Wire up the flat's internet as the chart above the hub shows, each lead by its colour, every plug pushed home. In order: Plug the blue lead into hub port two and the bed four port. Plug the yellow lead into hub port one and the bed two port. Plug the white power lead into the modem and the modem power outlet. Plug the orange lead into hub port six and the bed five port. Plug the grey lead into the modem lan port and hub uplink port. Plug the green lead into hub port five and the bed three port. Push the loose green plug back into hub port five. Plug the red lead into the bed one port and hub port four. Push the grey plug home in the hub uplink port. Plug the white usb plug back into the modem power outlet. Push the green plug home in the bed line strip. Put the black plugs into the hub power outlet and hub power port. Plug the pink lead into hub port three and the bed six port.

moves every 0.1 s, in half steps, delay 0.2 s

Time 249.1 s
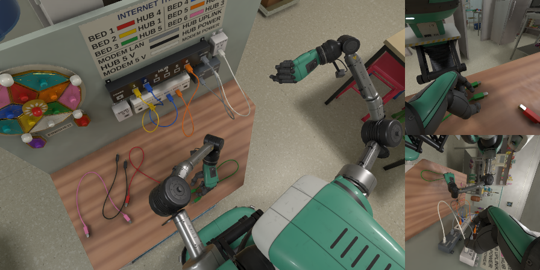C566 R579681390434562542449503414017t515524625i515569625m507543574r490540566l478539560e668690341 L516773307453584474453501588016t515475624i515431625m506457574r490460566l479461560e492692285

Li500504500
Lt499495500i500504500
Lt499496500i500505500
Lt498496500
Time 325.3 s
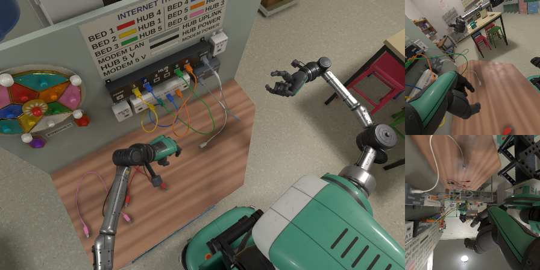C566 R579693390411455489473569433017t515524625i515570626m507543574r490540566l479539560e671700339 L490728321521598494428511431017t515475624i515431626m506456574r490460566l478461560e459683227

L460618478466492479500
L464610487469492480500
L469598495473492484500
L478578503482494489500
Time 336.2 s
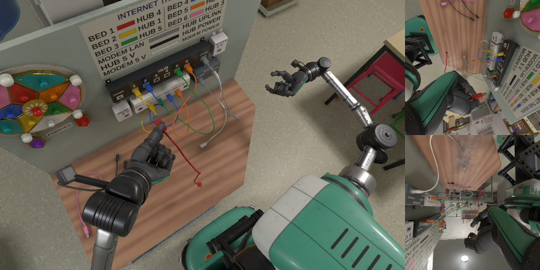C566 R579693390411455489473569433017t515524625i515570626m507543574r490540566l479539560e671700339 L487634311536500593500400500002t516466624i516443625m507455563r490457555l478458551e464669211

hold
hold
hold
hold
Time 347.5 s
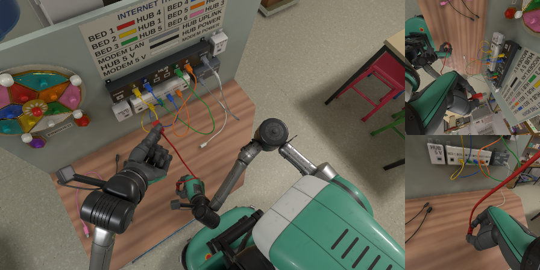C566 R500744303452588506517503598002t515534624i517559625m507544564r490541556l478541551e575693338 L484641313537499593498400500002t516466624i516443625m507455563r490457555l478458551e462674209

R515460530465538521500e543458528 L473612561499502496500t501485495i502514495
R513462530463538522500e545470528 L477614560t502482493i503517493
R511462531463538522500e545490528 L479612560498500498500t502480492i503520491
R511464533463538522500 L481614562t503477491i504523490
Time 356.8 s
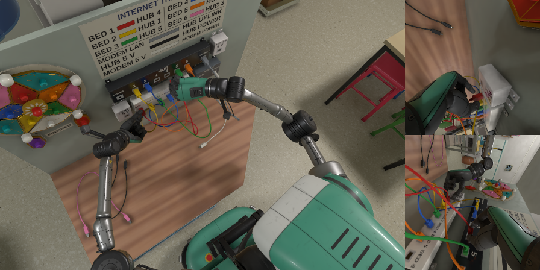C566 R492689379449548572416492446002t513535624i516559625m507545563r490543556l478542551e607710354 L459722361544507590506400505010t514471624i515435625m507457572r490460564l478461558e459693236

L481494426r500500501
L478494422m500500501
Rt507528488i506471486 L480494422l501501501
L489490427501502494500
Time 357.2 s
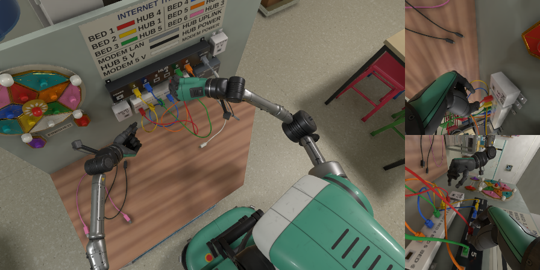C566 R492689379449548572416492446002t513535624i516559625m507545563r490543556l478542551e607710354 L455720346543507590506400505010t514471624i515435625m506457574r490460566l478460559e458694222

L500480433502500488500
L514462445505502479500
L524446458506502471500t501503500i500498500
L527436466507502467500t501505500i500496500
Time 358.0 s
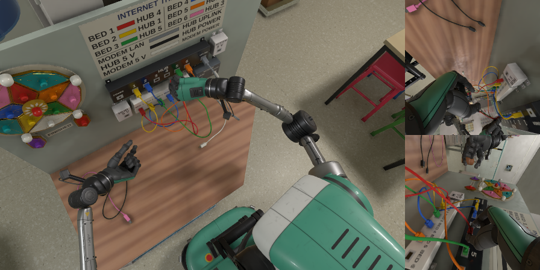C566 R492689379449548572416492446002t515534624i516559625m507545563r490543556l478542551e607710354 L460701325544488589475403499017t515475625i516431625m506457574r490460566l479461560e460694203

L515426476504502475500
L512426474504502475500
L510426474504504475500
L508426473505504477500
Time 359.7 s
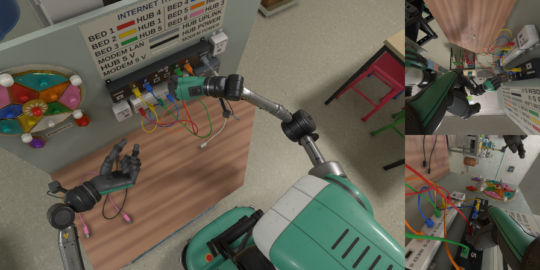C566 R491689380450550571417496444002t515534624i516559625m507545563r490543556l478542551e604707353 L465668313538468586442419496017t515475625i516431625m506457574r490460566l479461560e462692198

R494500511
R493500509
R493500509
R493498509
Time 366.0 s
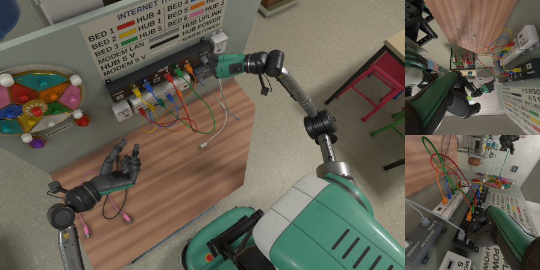C566 R523683399452550572416500445000t514541624i517552625m507544569r490540561l479540555e627708356 L465668313538468586442419496017t515475625i516431625m506457574r490460566l479461560e462692198

R499522506m500500504r500500502
R501518504i499505500m500500502r500500502
R500512502r500500502l500499501
R500506500i499500500r500500502
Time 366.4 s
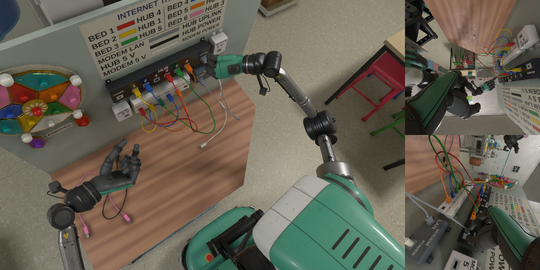C566 R523688400453550573416501445005t514532624i516562625m506543574r490540563l479540558e627709355 L465668313538468586442419496017t515475625i516431625m506457574r490460566l479461560e462692198

Ri499500500r500500502l500499501
Rt500500501
Ri500498500l500500501
Rt501503500i501495500
Rt501505500
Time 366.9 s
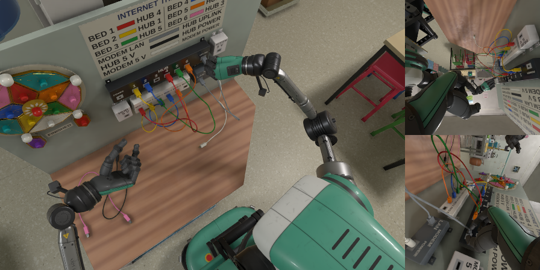C566 R523688400453550573416501445006t514532624i515562626m506543574r490540566l479539559e627710355 L465668313538468586442419496017t515475625i516431625m506457574r490460566l479461560e462692198

Ri500495500
Rt500504500i500495500
Rt500504500i500499500
R500500502t500504500
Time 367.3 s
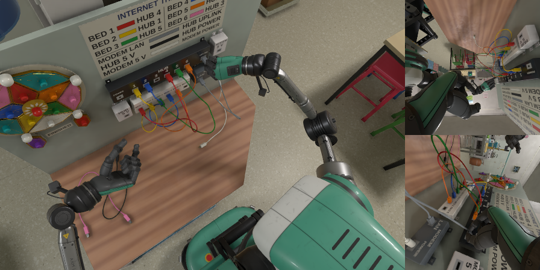C566 R523688400453550573416501445000t515536624i516557626m506543574r490540566l478539559e627710355 L465668313538468586442419496017t515475625i516431625m506457574r490460566l479461560e462692198

Rt500504500
Rt500504500
R499500504t500501500i500496499
R497500509t501517493i503479492m500500499r500500498l501500499
R496500511t504532483i507465481m500500497r500500497l501500497
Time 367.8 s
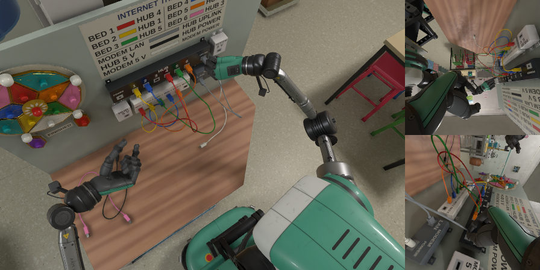C566 R523688400453550573416501445000t515540625i516558626m506543574r490540566l478539559e627710355 L465668313538468586442419496017t515475625i516431625m506457574r490460566l479461560e462692198

R494502513t506540475i510459473
R494502517t506540475i509459472m500500497r500500497
R495504521t507540474i510458471m500500497r500500497l500500498
R495504521t506540474m500500497l500500498
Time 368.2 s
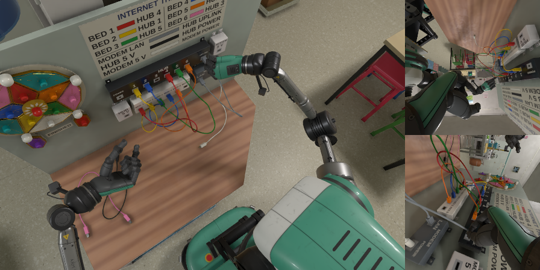C566 R523688401452550572417501445000t515542624i516555626m506543571r490540563l479539557e626709355 L465667312538467586442419495017t515475625i516431625m506457574r490460566l479461560e462692197

Rt506541474i509457471m500500497r500500497l500501498
hold
Rm500500497r500501497l500501498
hold
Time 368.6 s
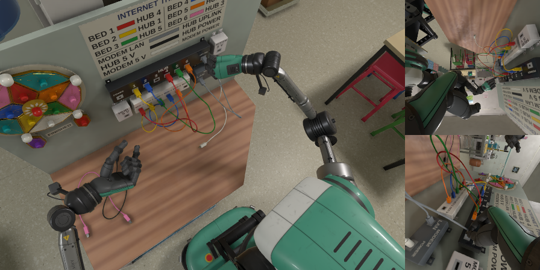C566 R523688401452550572417501444000t516543624i517555626m506544567r491540560l479540554e626709355 L465667312538467586442419495017t515475625i516431625m506457574r490460566l479461560e462692197

Rm500500497l500501498
Rr499501498l500501498
hold
Rm500501498r499501499
R498504514
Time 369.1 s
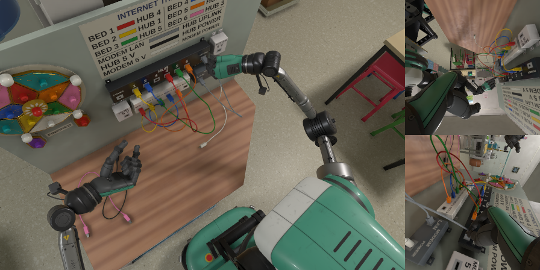C566 R523688401452550572417501444000t516543624i517555626m506544564r490541557l478542551e626709355 L465667312538467586442419495017t515475625i516431625m506457574r490460566l479461560e462692198

R501504508t506540475i509458472m500501499r500501500
Rt503529484i506467481m500500502r500500501l500499501
R501504508t501505497i502490495m500499507r500499506l501497503
Rt500487500i499507499l501498507
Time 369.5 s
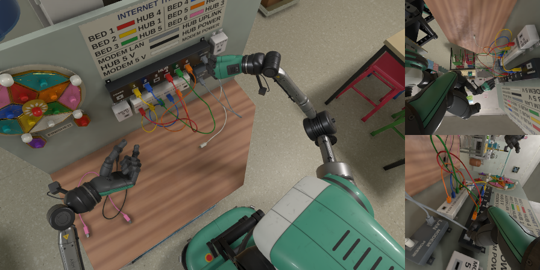C566 R523688401452550572417501444000t515543624i517555626m506545563r490542556l478542551e627710355 L465668313538467586442419495017t515475625i516431625m506457574r490460566l479461560e462692198

Rt499485501i498510500m500499508
Rt500483501i498511500r500500502l500500504
Rt500492501i498510501r500500502
Rt500499500i498509501m500500502r500500502l500500502
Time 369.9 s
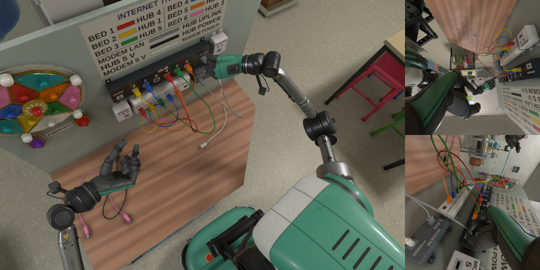C566 R523688401453550573417501445007t515530624i516561624m506543572r490541563l479539558e627710355 L465668313538468586442419496017t515475625i516431625m506457574r490460566l479461560e462692198

R498500500r500500502
R504494489i499500500r500500502
R515488478i500497500
R525480464
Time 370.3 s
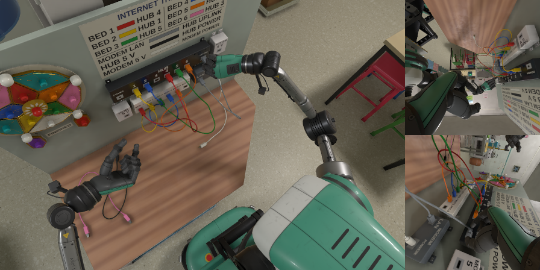C566 R523688401453550573416501445013t515528624i514569625m506543574r490541565l478539560e627710355 L465668313538468586441419496017t515475625i516431625m506457574r490460566l479461560e462692198

R530476455i500497500
R535472448
R538470444500500500500
R541466439i500499500
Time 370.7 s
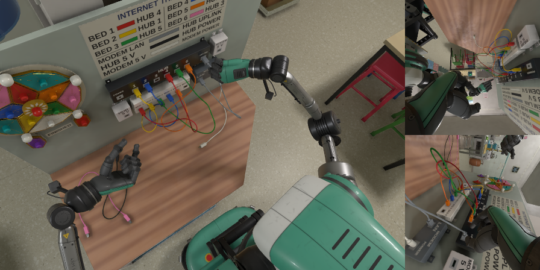C566 R529684392453550573416501445011t515529624i515566625m506543574r490541566l478539560e633709355 L465668313538468586442419496017t515475625i516431625m506457574r490460566l479461560e462692198

R541468435
R541476435
R541490437496494503500
R539508439490480512500
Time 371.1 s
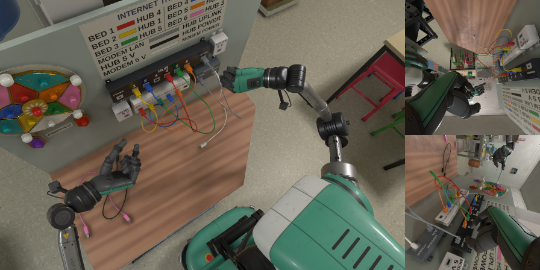C566 R537677379453549573416501445010t515528624i515565625m506543574r490541566l478539560e640707354 L465668313538468586442419496017t515475625i516431625m506457574r490460566l479461560e462692198

R540524441483464519500
R535536450480458527500
R528544457475460532500t500497500i500503500
R521552464471464535500t500496500i500504500
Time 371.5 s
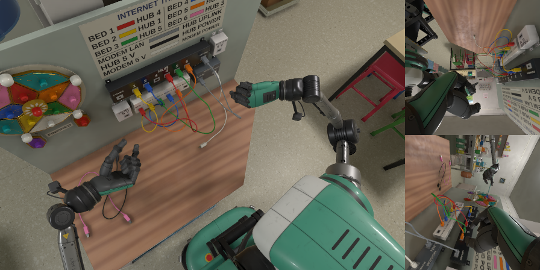C566 R545681366433548556430485430010t515529624i515565625m506543574r490541566l478539560e654714347 L465668313538468586442419496017t515475625i516431625m506457574r490460566l479461560e462692198

R518558469467470537500i500504500
R514564474464478540500
R513566476462484540500
R509570478459490539500
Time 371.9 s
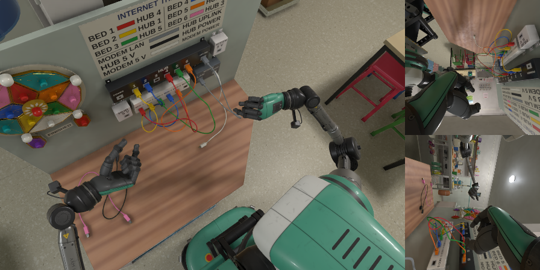C566 R548692357412537530455453424016t515525624i515569626m506543574r490541566l478539560e659734334 L465668313538468586442419496017t515475625i516431625m506457574r490460566l479461560e462692198

R505572481457494537500
R503574481452502533500
R501572482450508530500
R497572482451512524500
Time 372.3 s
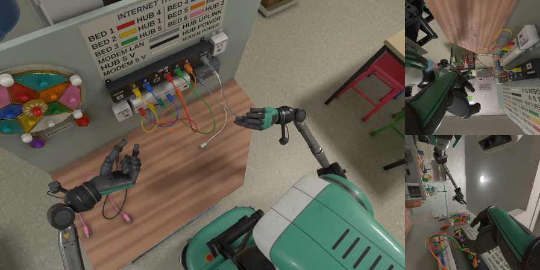C566 R549706352403519517475423442016t515525624i515569626m506543574r490541566l478539560e654755312 L465668313538468586442419496017t515475625i516431625m506457574r490460566l479461560e462692198

R495572482450514518500e476538380
R494570487447516512500
R492568489447518508500
R490564489448520502500
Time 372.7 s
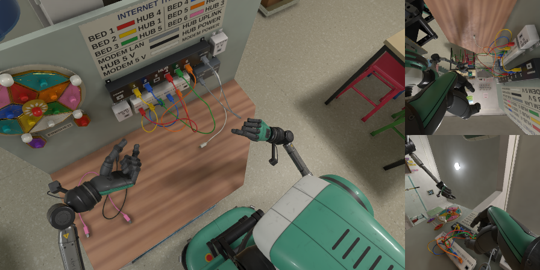C566 R548721349403512521483404477016t515525624i515569626m506543574r490541566l478539560e650764287 L465668313538468586442419496017t515475625i516431625m506457574r490460566l479461560e462692198

R489564492449520496500
R487560496448520492500
R484558500447518486500
R480556503449516481500
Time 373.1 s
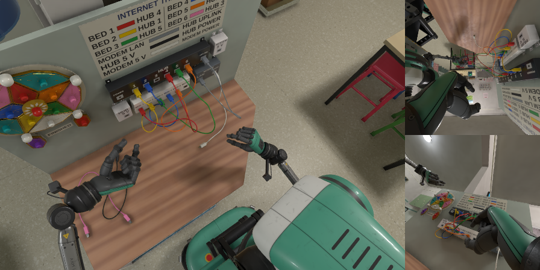C566 R546735348407523529481403517016t515525624i515569626m506543574r490541566l478539560e652762272 L465668313538468586442419496017t515475625i516431625m506457574r490460566l479461560e462692198

R481554505450514479500
R479550511452510477500e582440657
R478550515451508471500e557428679
R477552520453504467500e521424669
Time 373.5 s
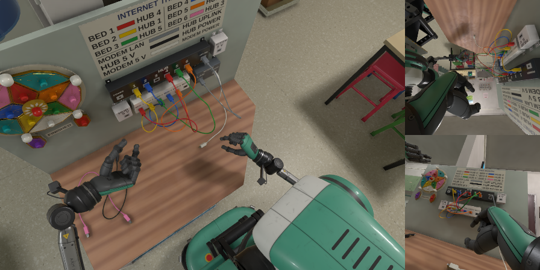C566 R542747348414545525472419552016t515525624i515569626m506543574r490541566l478539560e667754291 L465668313538468586442419495017t515475625i516431625m506457574r490460566l479461560e462692198

R475550522452500465500
R474546526454496464500
R472544529456494464500
R472536529459490470500
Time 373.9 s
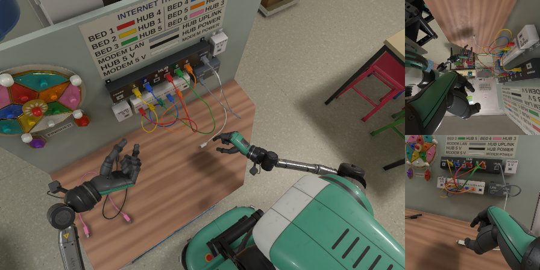C566 R537759352429570505457450575016t515525624i515569626m506543574r490541566l478539560e667740322 L465668313538468586442419495017t515475625i516431625m506457574r490460566l479461560e462692198

R472528529464488475500
R472520527473490482500
R473518524484494488500
R484510515493496495500
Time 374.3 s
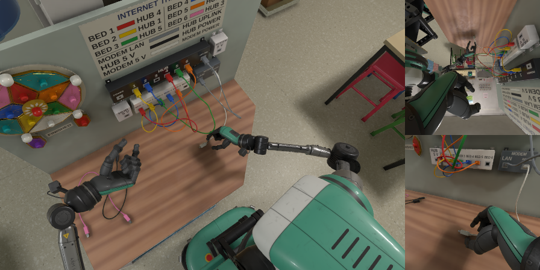C566 R532766357443580482445479581016t515525624i515569626m506543574r490541566l478539560e658734336 L465668313538468587442419496017t515475625i516431625m506457574r490460566l479461560e462692198

R493502505
hold
hold
hold
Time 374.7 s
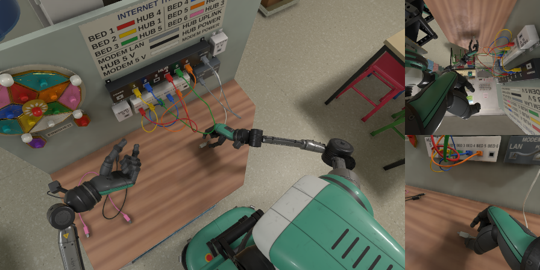C566 R530768359446581479443483580016t515525624i515569626m506543574r490541566l478539560e655734338 L465668313538468586442419496017t515475625i516431625m506457574r490460566l479461560e462692198

R499510496498500502500
R497522494
R495526495498498502500
R493524495498498502500
R491520495
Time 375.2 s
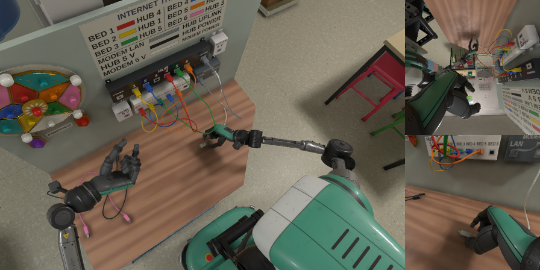C566 R529771358445580478443483580016t515525624i515569626m506543574r490541566l478539560e654735337 L465668313538468586442419496017t515475625i516431625m506457574r490460566l479461560e462692198

R491514497t500503500i500497500
R495510497500500500500t499504501i500495500
Ri500495500
Rt498503501i500494500
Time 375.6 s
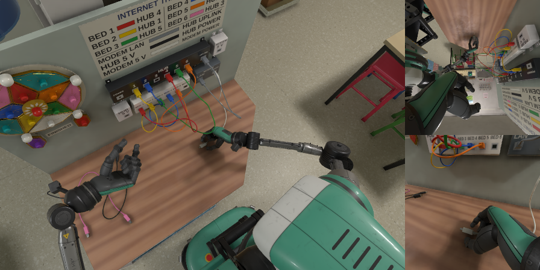C566 R528774358444580477442483580013t517527624i515568626m506543574r490541566l478539560e653737336 L465668313538468586442419495017t515475625i516431625m506457574r490460566l479461560e462692198

Rt497503500i500494500
Rt497504500i500494500
Rt497505500i501494500
Rt497505500i501494500
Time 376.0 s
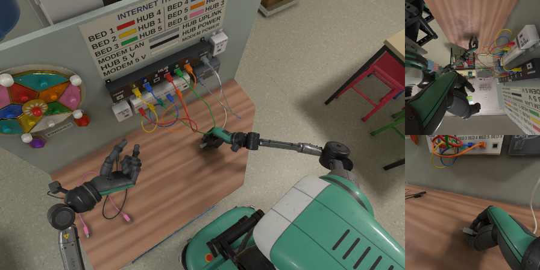C566 R528774357444579476442483580005t518532625i515561626m506543574r490541566l478539560e653737336 L465668313538468586442419496017t515475625i516431625m506457574r490460566l479461560e462692198

Rt497505498i501493498
Rt498515494i503483493m500500497r500500498l501500498
Rt500525489i505473487r500500497
Rt500528487i505472485m500500497l501500497
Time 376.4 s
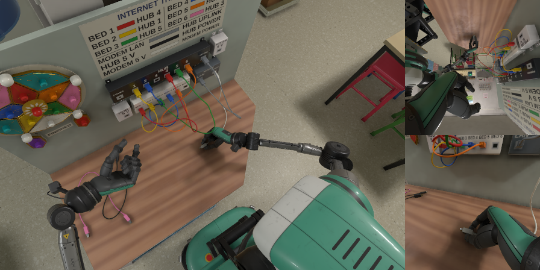C566 R528774357444579476442483580001t518534625i516558626m506543574r490541566l478539560e653737336 L465668313538468586442419495017t515475625i516431625m506457574r490460566l479461560e462692198

Rt500528488i506472486m500500497r500500497
Rm500500497r500500497l501500497
R500500502i505471485m500500497
R500490500m500500497r500500497l500500498
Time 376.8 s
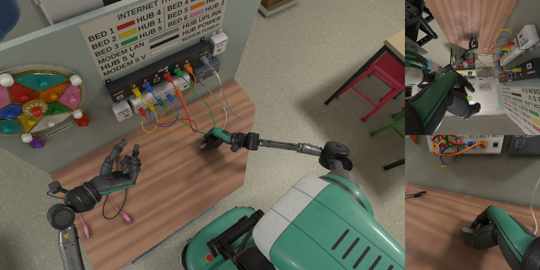C566 R528774357444580476442483580000t519536624i516557625m506543570r490540562l479539557e653737336 L465668313538468586442419495017t515475625i516431625m506457574r490460566l479461560e462692198

R504476497m500500497l500500498
R511464494t499524490i504474488m500500497r500501497l500500498
R523464492498502500500t498516494i503482492m500500497r500501497l500501498
R546478499490508501500t498512496i502486495m500500497l500501498
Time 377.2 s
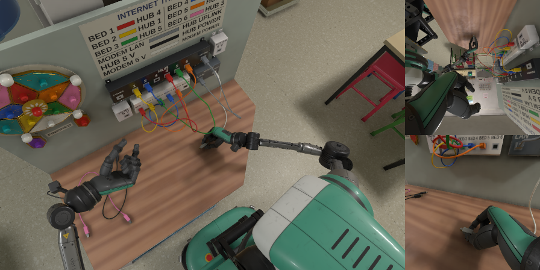C566 R528771357444580477442483580000t519536624i517557626m506544566r490540559l479539554e654736336 L465668313538468586442419496017t515475625i516431625m506457574r490460566l479461560e462692198

R572494509478516501500m500501498r500501498
R592500520468524501500t500513496i501484494l500501499
R603496529462530504500m500501499r500502499e579412484
R606490535458534504500t501517494i502481492l500501499
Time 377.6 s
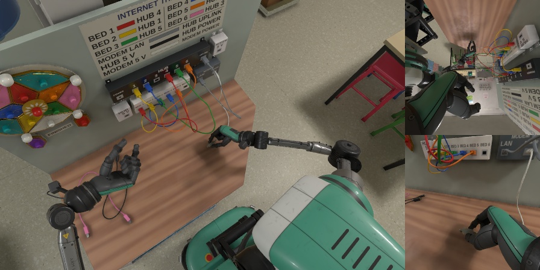C566 R539768358442577473449491586001t517535624i517558626m506544563r490541556l478540552e666727334 L465668313538468586442419496017t515475625i516431625m506457574r490460566l479461560e462692198

R603482539458534504500t502520492i503479490
R598468544458532506500t502523491i503476489
R595460550458532506500t502526489i505474487
R585450556461532508500t503528488i506472486
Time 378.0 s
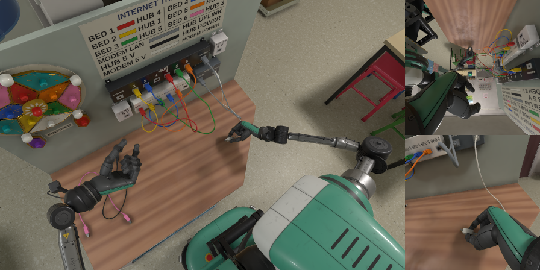C566 R561764365432566468471517594001t517535624i516557625m506545562r490543555l478542551e679703330 L465668313538468586442419496017t515475625i516431625m506457574r490460566l479461560e462692198

R573446558463530508500e514424474
R562436563461530508500t503527488e516456471
R553424567459530510500t501520492i504478491
R539416569457530512500t501523491i505476489
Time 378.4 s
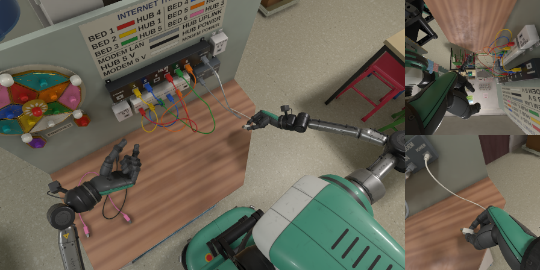C566 R578753377421553468491542591000t518536624i516557625m506545562r490543555l478542551e683685325 L465668313538467586442419496017t515475625i516431625m506457574r490460566l479461560e462692198

R523406573457530512500t501523490i505475488
R503404570457530512500t501522491
R484402565457528512500t501525489i505473486
R464404558458528514500t501527488i506471485
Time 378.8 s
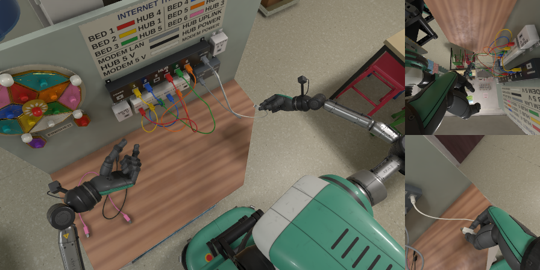C566 R584735392411537473506567574000t519536624i516557626m506545562r490543555l478542551e683687325 L465668313538468586442419496017t515475625i516431625m506457574r490460566l479461560e462692198

R451408552458528514500
R433412540458526514500
R417416527458524514500
R407420512456522515500
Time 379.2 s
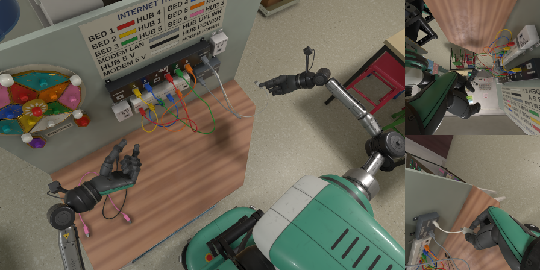C566 R576714404404521484511587549000t519536624i516557625m506545562r490543555l478542551e670708338 L465668313538468587442419496017t515475625i516431625m506457574r490460566l479461560e462692198

R403426498456522515500
R407436490460520514500
R414448483464516514500
R431460482473512510500
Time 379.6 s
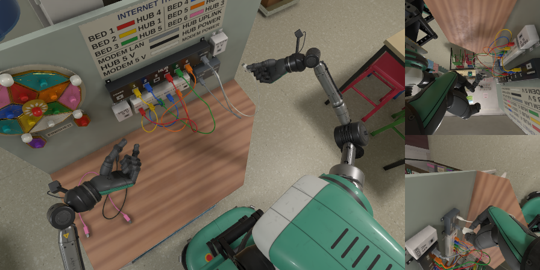C566 R557698407400507495506598518000t519536624i516557625m506545562r490543555l478542551e650711350 L465668313538468587442419496017t515475625i516431625m506457574r490460566l479461560e462692198

R445472486483508509500t501526488i506472486
R467484493491504505500t500518493i504480491
Rt499511496i502486495
hold
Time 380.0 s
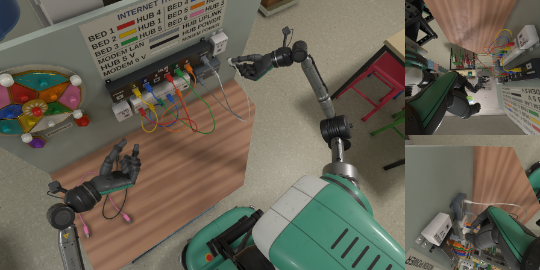C566 R543690404400500503500600500000t519536624i516557626m506545562r490543555l478542551e641710353 L465668313538468586442419496017t515475625i516431625m506457574r490460566l479461560e462692198

R502500500
hold
hold
hold
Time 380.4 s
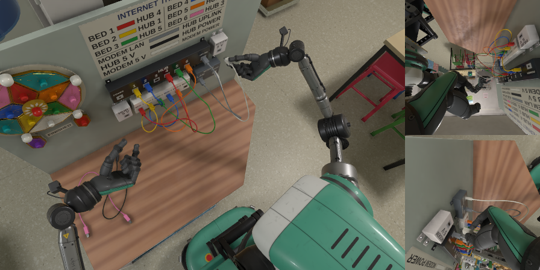C566 R542689404400500503500600500001t518535624i516557626m506545562r490543555l478542551e641710353 L465668313538468586442419496017t515475625i516431625m506457574r490460566l479461560e462692198

hold
hold
hold
R494500513502502498500
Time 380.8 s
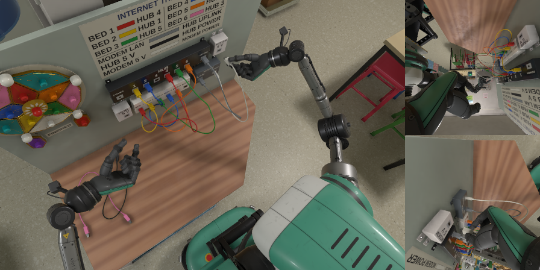C566 R542689404400500503500600500001t518535624i516557626m506545562r490543555l478542551e641710353 L465668313538468586442419496017t515475625i516431625m506457574r490460566l479461560e462692198

R485502524504504497500
R482502529506504497500
R484502525
R492500513502502500500
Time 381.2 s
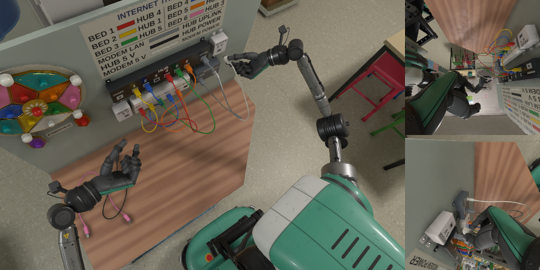C566 R540690407400501504501600501001t518535624i516557626m506545562r490543555l478542551e637709354 L465668313538468586442419496017t515475625i516431625m506457574r490460566l479461560e462692198

hold
R502500500
hold
hold
